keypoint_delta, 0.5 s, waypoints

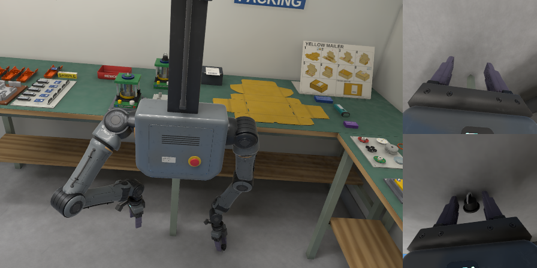R 243 1481 1254, 26 95 -16, 52 0 85, 52. L -226 1224 1163, 0 100 0, -51 0 86, 68. Base. Camera 1501, 4 51 86, 100 -9 0

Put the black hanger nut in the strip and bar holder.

R501506499523499534481499466 L500500500
